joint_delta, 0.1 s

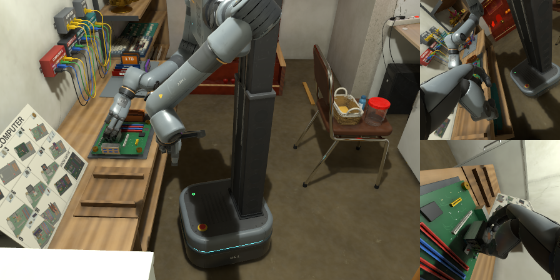R joints 4 15 -50 102 2 -41 -31, 483 53 82, 56 -4 -83, 21 97 9, 42, tips 16 16 123, 26 76 125, 6 73 124, -14 43 57. L joints 9 114 -49 122 147 -44 -110, 283 380 158, 0 0 -100, 1 100 0, 16, tips 17 -24 108, 26 -69 109, 6 -44 75, -13 -40 66. Torso joints 763. Base. Camera 365 1248 872, -18 -78 -60, -97 23 0

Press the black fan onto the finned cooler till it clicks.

R509500497482515496496485t506545483i498476494m500479492r500499500 L502496503495497494506501t500500500i500500500m500500500r500500500 T499 B500500500
